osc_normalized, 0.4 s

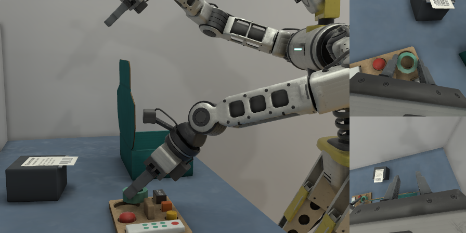R 646 -58 409, 68 18 -71, 26 -97 0, 39. L 525 373 53, 68 -18 -71, -26 -97 0, 47. Base. Camera 431 1190 329, 2 -99 -16, -100 -2 0

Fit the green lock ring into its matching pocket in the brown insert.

[0.000, 0.000, 0.000, 0.000, 0.000, 0.000, 0.29, 0.026, -0.004, -0.004, 0.026, 0.085, 0.000, 0.32, 0.000, 0.000, 0.000]
